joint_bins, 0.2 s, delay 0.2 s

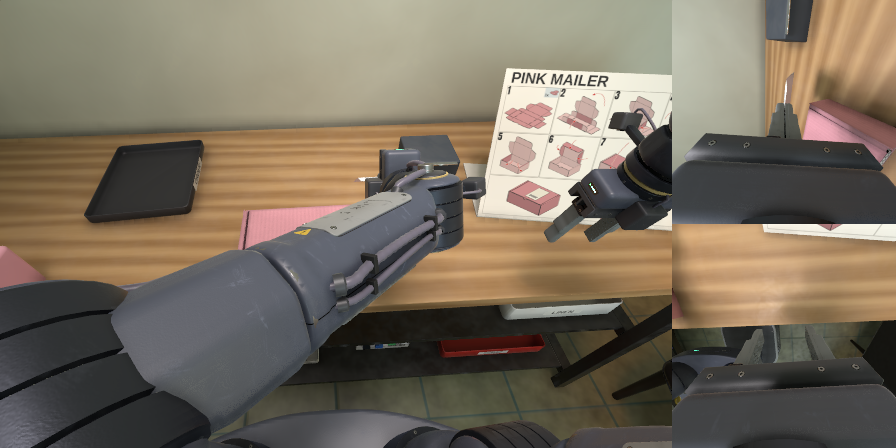R joints -7 -7 -24 94 -15 80 -19, 351 -392 151, 13 9 -99, 3 -100 -9, 60. L joints -87 38 -39 96 -52 44 -6, 463 -110 175, 84 1 -54, -54 0 -84, 0. Torso joints 329. Base. Camera 50 -6 540, 66 -3 -75, -5 -100 0

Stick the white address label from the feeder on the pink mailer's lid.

128 128 128 128 128 128 128 138 118 93 127 148 126 146 119 0 128 128 128 128
